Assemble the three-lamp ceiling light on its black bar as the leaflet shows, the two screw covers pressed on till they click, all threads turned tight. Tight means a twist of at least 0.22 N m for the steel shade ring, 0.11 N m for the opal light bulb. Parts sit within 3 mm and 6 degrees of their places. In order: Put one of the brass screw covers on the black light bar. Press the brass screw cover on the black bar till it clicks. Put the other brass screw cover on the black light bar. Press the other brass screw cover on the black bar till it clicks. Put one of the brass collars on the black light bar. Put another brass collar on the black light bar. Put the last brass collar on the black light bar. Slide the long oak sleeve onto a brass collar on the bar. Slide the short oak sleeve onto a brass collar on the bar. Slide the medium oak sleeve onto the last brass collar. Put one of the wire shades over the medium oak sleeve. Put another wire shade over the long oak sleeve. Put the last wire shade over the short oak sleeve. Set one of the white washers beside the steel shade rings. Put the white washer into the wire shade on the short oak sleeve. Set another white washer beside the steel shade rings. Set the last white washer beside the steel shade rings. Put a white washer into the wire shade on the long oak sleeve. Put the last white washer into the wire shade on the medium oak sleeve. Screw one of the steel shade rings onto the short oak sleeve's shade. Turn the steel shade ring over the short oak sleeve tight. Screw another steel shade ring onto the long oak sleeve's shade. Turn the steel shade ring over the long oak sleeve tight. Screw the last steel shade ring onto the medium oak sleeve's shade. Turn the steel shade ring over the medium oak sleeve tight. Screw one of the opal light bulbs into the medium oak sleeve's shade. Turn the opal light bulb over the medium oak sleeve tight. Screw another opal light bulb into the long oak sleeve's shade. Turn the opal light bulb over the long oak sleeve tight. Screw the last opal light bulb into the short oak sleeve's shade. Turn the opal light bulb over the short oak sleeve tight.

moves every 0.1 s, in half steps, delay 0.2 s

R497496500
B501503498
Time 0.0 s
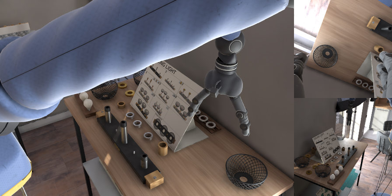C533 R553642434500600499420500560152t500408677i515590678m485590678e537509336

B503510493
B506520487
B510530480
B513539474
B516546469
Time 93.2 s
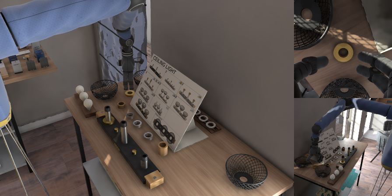C533 R471706594500600500502500400058t500459666i515539667m485540667e482559503

R498508501
R498524501
R498536501
R498542501
R497540500
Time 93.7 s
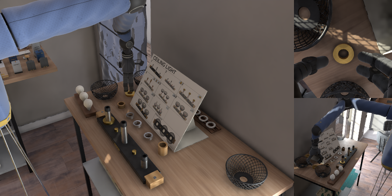C533 R471711594500600500502500400058t500459666i515539667m485540667e481563504

R497530500
R498518501t500505495i500495493m500495493
R497510500t500506493
Rm500495494
Ri500496498m500496498
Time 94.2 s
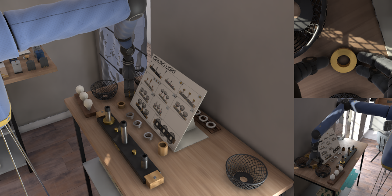C533 R471719594500600500502500400050t500463662i515535662m485535662e481569505

R497498503i500496499m500495499
Ri500495500m500495500
Rt500502500i500495500m500495500
Rt500503500i500495500m500495500
Rt500501500i500499499m500499499
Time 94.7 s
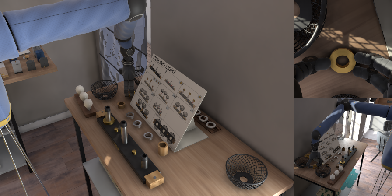C533 R471719594500600500502500400043t500464659i515530661m485530660e481569506

Rt500504499i500497498m500497498
Rt500507498i500495497m500495497
R496488498i500494498m500494498
R493470495t500508497
R493452485500506500500i500494498
R491440471500516500500
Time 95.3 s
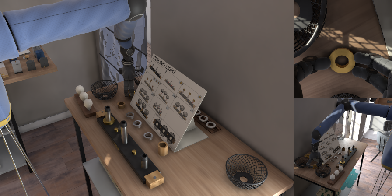C533 R471717594500600500502500400043t500464659i515530660m485530660e482567505

R491438455500522500500
R490442445500522500500e526464451
R493450434498524501500e528466444
R494456426498524501500
R496464416498526501500
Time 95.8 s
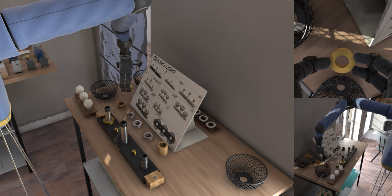C533 R469702583501600501485501401043t500464659i515530660m485530660e489556491

R498466409498528501500
R499466403498530501500
R497468399498530501500e529482411
R499468398498530501500e525480410
R500468397497530503500e522484407
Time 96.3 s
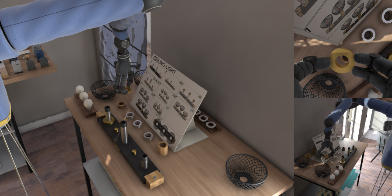C533 R469693558500600501459501409043t500464659i515530660m485530660e498550466

R500470397496530501500e521488402
R502470395497532500500e517488398
R502472395498532501500e512486395
R505472395498530501500
R504476394497530500500
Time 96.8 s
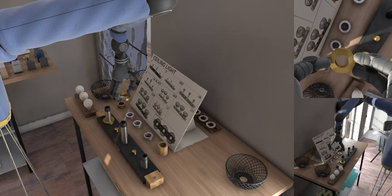C533 R469685529500600501434501425043t500464659i515530660m485530660e503545438

R504482394497530500500
R503490397498528501500e497500389
R502498401498520501500e492502399
R499506416498512501500
R498512443
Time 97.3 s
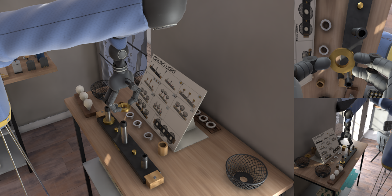C533 R471680500500600501416501445043t500464659i515530660m485530660e503543408

R498510467497500500500
R498504489
R497498500
hold
hold
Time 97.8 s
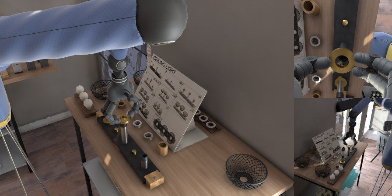C533 R471683489500600500415500448043t500464659i515530660m485530660e502546399

R496504498
R495512497
R496516498
R496518501
R496530501e506540498
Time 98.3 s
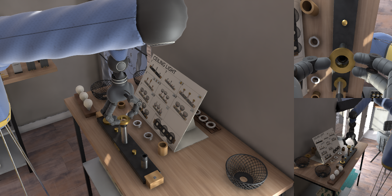C533 R471685488500600500415500448043t500464659i515530660m485530660e503548400

R497544500e508564491
R497560500e509570492
R497570500e508560503
R497572503
R496568501
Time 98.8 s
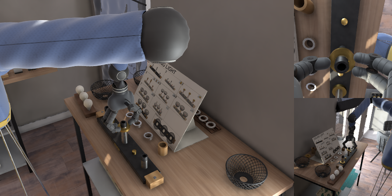C533 R471698488500600500415500448043t500464659i515530660m485530660e505562401

R496552501
R497534500
R497514500
hold
hold
